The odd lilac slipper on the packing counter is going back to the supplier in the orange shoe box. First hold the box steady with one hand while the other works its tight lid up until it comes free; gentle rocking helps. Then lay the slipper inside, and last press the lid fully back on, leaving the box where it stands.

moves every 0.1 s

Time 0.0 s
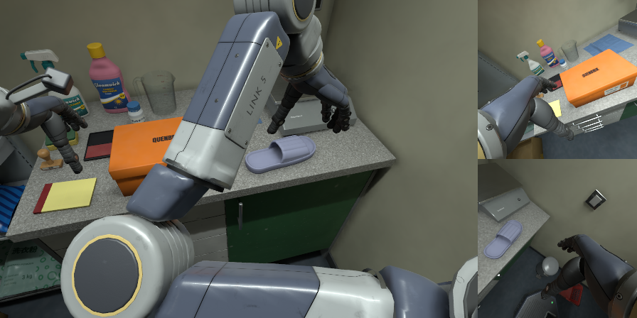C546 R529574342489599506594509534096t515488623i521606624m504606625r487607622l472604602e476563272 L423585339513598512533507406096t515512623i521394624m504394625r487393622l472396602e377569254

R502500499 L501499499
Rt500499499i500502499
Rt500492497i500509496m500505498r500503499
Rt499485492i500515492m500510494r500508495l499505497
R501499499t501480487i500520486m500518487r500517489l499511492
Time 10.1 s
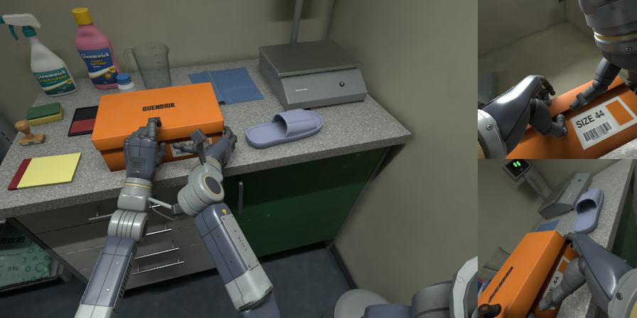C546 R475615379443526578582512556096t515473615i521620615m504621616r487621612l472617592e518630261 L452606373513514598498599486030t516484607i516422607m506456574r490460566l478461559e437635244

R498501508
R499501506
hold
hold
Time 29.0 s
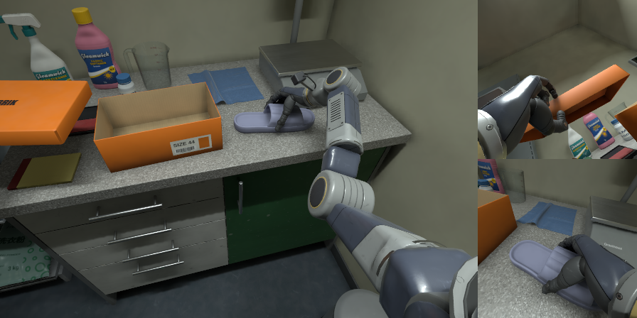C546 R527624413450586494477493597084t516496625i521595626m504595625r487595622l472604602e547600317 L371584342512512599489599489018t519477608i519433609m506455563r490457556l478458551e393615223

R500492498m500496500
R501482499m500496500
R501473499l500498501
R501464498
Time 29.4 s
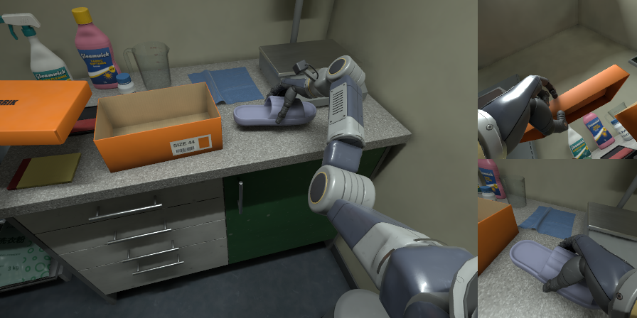C546 R527615413450586494477493597080t515499626i521594626m504594626r487593622l472605602e547598318 L371584342512512599489599489018t519477608i519433609m506455563r490457556l478458551e393615222

R501458498t500514502i500488500m500495500r501496500
R501455499i500488500l500501499
R501455499
R501461499
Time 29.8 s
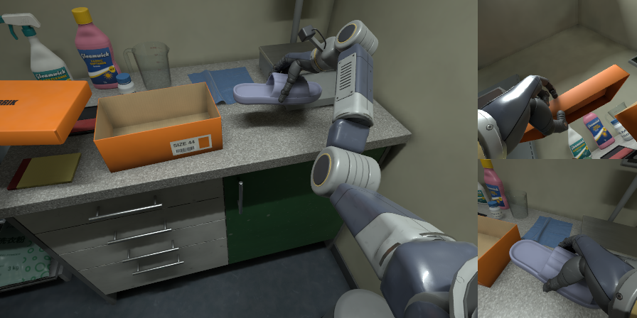C546 R527596413450586495477493597078t515499626i521592626m504592626r488592622l472605601e547589322 L371584342512512599489599489018t519477608i519433609m506455563r490457556l478458551e393615222

R501471499t500514501i500489500r500496500l500501500
R500483498
hold
Rt501514500i500488500m500496499r500496500l500498501
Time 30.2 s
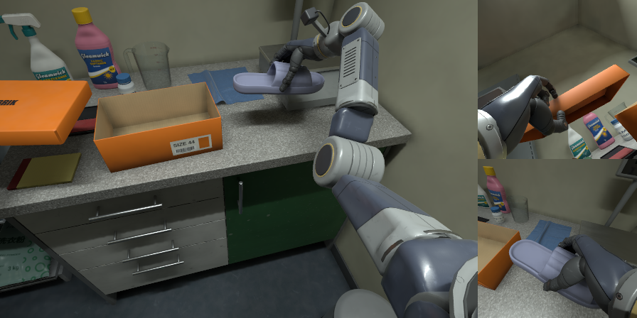C546 R527590413450586494477493597075t515501626i521590626m504591626r488590622l472606601e548585324 L371584342512512599489599489018t519477608i519433609m506455563r490457556l478458551e393615222

hold
Rt501515500i500488500m500496500
R494499497t501517500i500488500m500496500r500496500l500501499
R484499495500499500500
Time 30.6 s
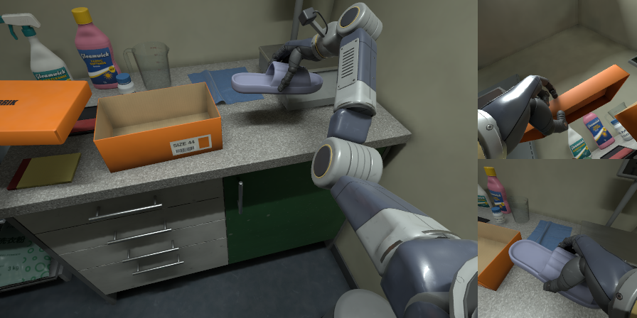C546 R525590413450586494477493597073t515501625i521589626m504589625r488589622l472605601e547585324 L371584342512512599489599489018t519477608i519433609m506455563r490457556l478458551e393615222

R470499492500498500500t501517500i500488500m500495500l500502499
R459498490500497499500
R454498489500497499500
R454497489501497500500t500515500m500497500r500497500l500499501
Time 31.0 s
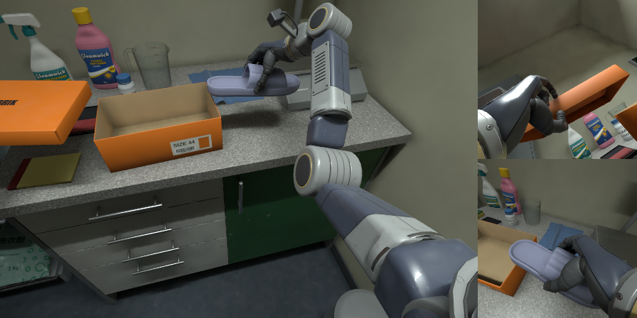C546 R507590409451587492473493596071t515502625i521588626m504588625r488588622l472607601e539588322 L371584342512512599489599489018t519477608i519433609m506455563r490457556l478458551e393615222

R454498488501497500500t500514500i500490500 Lt501483492i501517491
R454498488500497499500t500512501i500491500m500498500
R454498489500497499500t501511501i500492500l500498501
R454497489500497500500t501509501i500493500m500499500
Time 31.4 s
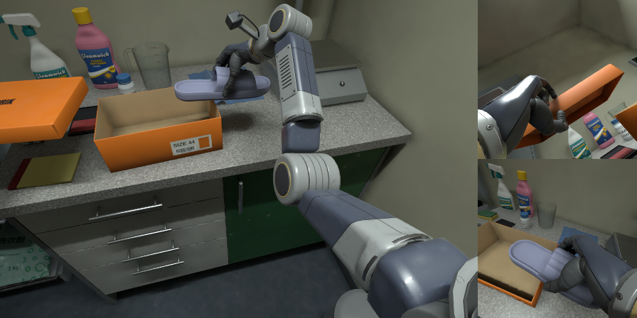C546 R486589404452587490468493595072t515501625i521587626m504588625r488587622l472604602e530589320 L371584342512512599489599489018t519477608i517433609m506455563r490457556l478458551e393615222

R455498489500497500500t501510501
R455498489500497500500t500513500i500492500m500498500l500502499
R455498488501497500500i500491500
R455497488501498500500
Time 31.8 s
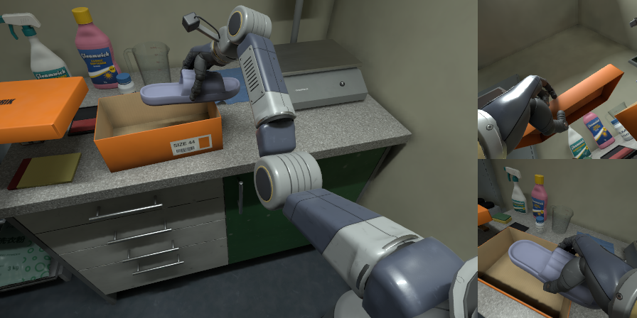C546 R465589399453588488464493593072t515500625i521587626m504588625r488587622l472606601e521587318 L371584342512512599489599489018t519477608i517433609m506455563r490457556l478458551e394615222

R455497489500498500500t500512501i500492500l500499501
R455498489500497499500t500510501i500494500m500499500
R459502490501497499500t500508501i500495500r500498500 Lt499483492i503516492
R466508491501498500500r500499500
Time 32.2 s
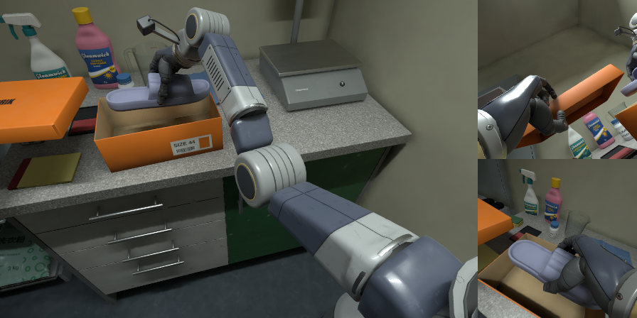C546 R445590395455588487460493591073t515499625i521587626m504588625r488587622l472605602e513581316 L371584342512512599489599489018t519477608i517433609m506455563r490457556l478458551e394615223

R480520494t500509501
R494532497t501511501i500494500
R501541499t501512501i500493500
R502541500m500498500
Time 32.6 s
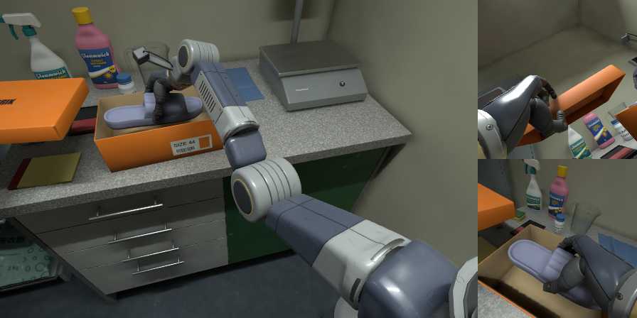C546 R442605394455588487460493591073t516500625i521587626m504588626r487588622l472605602e512587313 L371584342512512599489599489018t518477608i517433609m506455563r490457556l478458551e394615222

R502537499
R502531498
R502524498
R502518499
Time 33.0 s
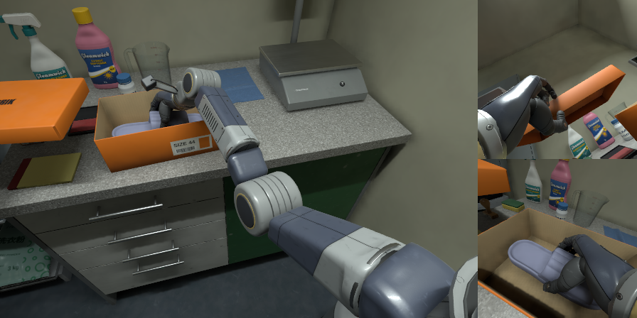C546 R442618394455588487460493591073t516500625i521587626m504588626r487588622l472605602e513593311 L371584342512512599489599489018t518477608i517433609m506455563r490457556l478458551e394615223

R502513499
R502509499t500511501
R501505499t500505500i500497500m500499500r500499500
Rt500499500i500501500m500501500r500501500
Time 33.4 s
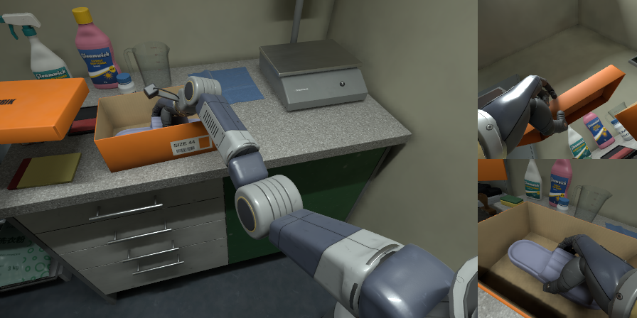C546 R442622394455588487460493591074t516499624i521588625m504588626r487588622l472605602e513595310 L371584342512512599489599489018t518477608i517433609m506455563r490457556l478458551e394615222

Rt500498500i500502500m500502500r500502500l500502499
Rt500498500i500503500m500503500r500503500l500503498
Rt500497500i500504500m500504500r500504500l500504497 Lt498483492
R502499499t500492499i500512500m500513500r500510500l501505496
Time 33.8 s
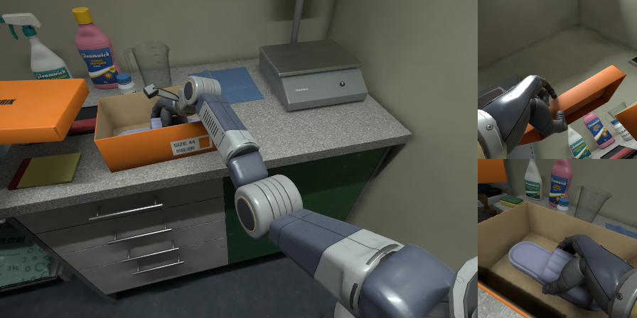C546 R442622394455588487460493591083t515494624i521593626m504593626r487592622l473607600e513595310 L371584342512512599489599489018t517477608i517432609m506455563r490457556l478458551e394615223

Rt500486496i500514499m500517499r500515499l500509492
Rt500491497i500512497l499508494
Rt500498499r500507499l499505496
Rr500504499l499501499
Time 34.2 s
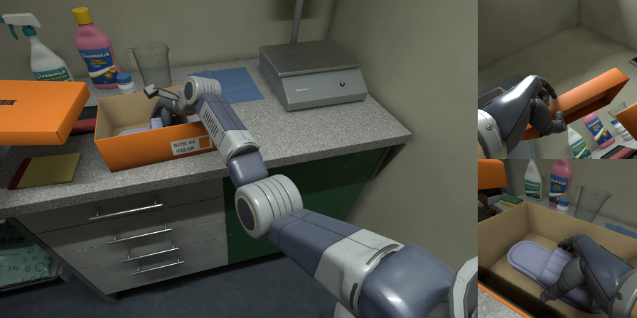C546 R442622394455588487460493591096t515485622i521604625m504608625r488607621l472614595e513595310 L371584342512512599489599489018t516477608i517432609m506455563r490457556l478458551e394615223

Rl500498502
Rl500496503
Rl500495504
Rl500494504
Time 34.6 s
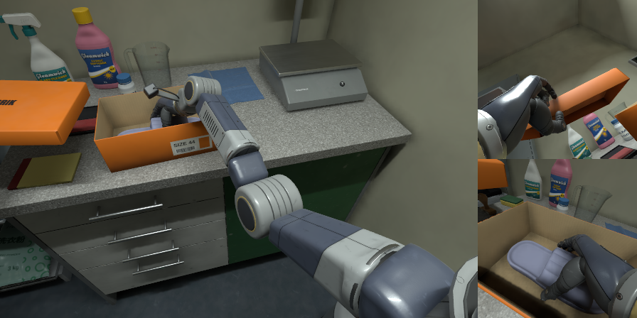C546 R442622394455588487460493591096t515486622i521604625m504608625r487609621l472610599e513595310 L371584342512512599489599489018t516477608i517432609m506455563r490457556l478458551e394615223

hold
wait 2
R503499499
hold
hold
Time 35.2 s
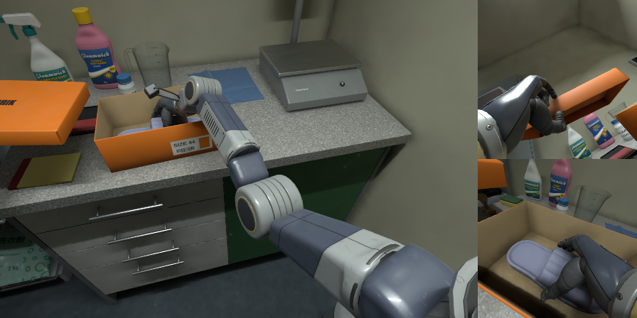C546 R442622394455588487460493591096t515486622i521604625m504608625r487609620l472606601e513595310 L371584342512512599489599489018t516477608i517432609m506455563r490457556l478458551e394615223

hold
R503490499
R505481500
R508470501
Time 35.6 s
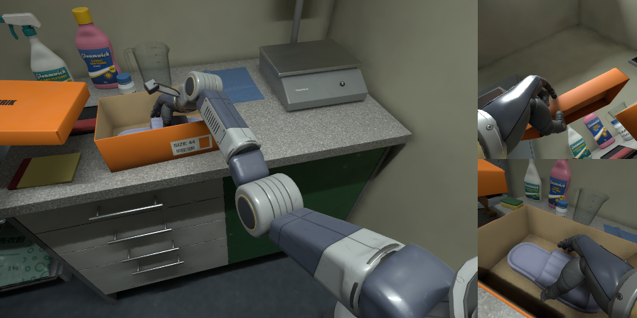C546 R443618395455588487460493591096t515486622i521604625m504608625r487609620l472606601e513594311 L371584342512512599489599489018t516477608i517432609m506455563r490457556l478458551e394615223

R510463501
R511459502
R511460501
R513456502
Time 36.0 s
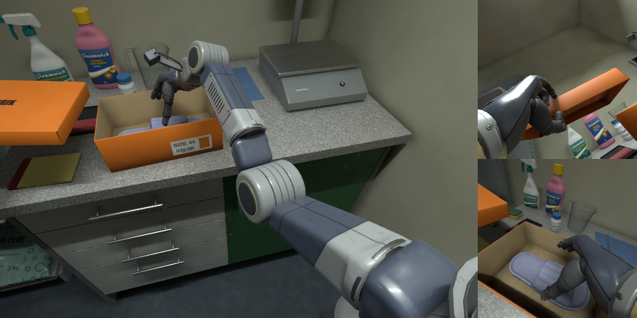C546 R447602396455588487460493591096t515486622i521604625m504608625r487609620l472606601e514588314 L371584342512512599489599489018t516477608i517432609m506455563r490457556l478458551e394615223

R517454503t500503502i500496501m500495501r500497501l500498502 L503499500
R525461501503499500500t500511503i500488501m500487501r500489501l500492505 L510499502500499500500
R533470497506499499500t500511502r500489501 L519499506500499499500
R542480495509500498500t500512501i500493499m500488500r500487500l500493504 L530500511500498498500
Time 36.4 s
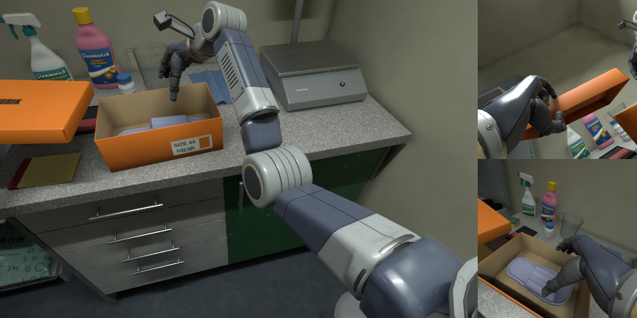C546 R457585397456589491459489591086t515494624i521592626m504597626r488599622l472600605e517584317 L375584344511512599490599489018t516477608i517432609m506455563r490457556l478458551e395616223

R547487493511499498500t500509500i500493499m500488500r500488500l500491504 L538500514500497498500
R550491492512499498500i500497500m500490500r500489500l500490504 L541500515500497498500
R551491492513499498500i500497500m500495500r500495500l500495502 L541500515499498498500
R551492492513499497500t500503499i500497500m500498500r500497500l500495501 L540501515499498498500
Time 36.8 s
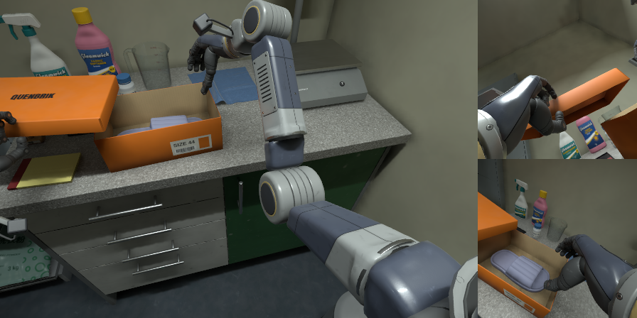C546 R478580395458591508458473587068t515504625i521588626m504585626r488586622l472590609e524595315 L391584351508513599494599488018t515477608i517432609m506455563r490457556l478458551e403623226

R551492492512499497500t500498500i500499500m500498500 L540501515500497498500
R551492493512499498500t500506500i500496499m500497499 L540501515500497498500
R549492493512499498500t500502500i500499500m500500499 L540500515500497498500
R540494494510499498500m500501500 L540500515500497498500
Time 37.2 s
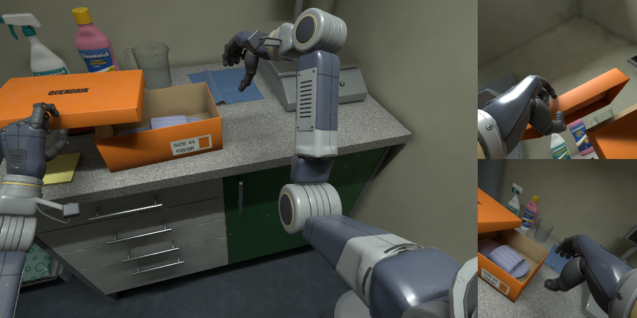C546 R500576392461589525456459580061t515507625i521584625m504583625r488585622l472586609e534603314 L408585358504513599498599487018t515477608i517432609m506455563r490457556l478458551e413629232

R528495495507499499500i500499500m500501500 L540500515500497498500
R514497497t500508500i500495500m500498500e502501500 L539500515500497498500
Rt500501499i500501500m500500501 L539501515500497498500
R500500499500500499500t500503499i500499500m500499500 L538501514500498498500
